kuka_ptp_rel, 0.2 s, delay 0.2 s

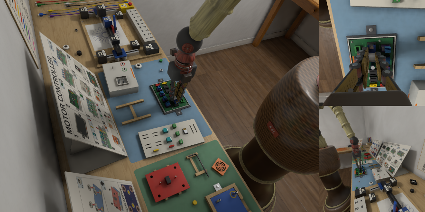R joints 28 29 39 90 0 22 -125, 501 -250 52, 0 0 -100, 99 12 0, 14. Torso joints 378. Base. Camera 788 252 755, -24 -54 -81, -96 28 10

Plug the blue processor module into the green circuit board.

PTP_REL {A1 -0.11, A2 0.23, A3 0.05, A4 -0.13, A5 -0.11, A6 -0.10, A7 -0.36}
GRIP(7.7)
